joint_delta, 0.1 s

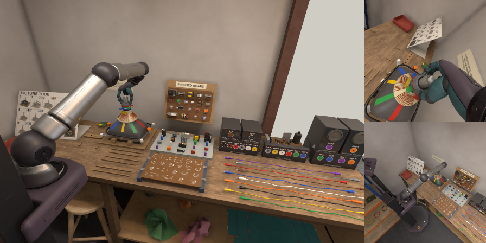R joints 19 61 27 40 14 84 -95, 687 2 255, 0 0 -100, 3 100 0, 42, tips 16 18 124, 24 75 125, 6 75 125, -10 41 57, -21 40 52. Torso joints 683. Base. Camera -336 -544 708, 87 16 -46, 20 -98 3

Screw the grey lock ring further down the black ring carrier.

R519373445728574224694485t501523495i499489498m499490498r499500500l500500500 B500500500
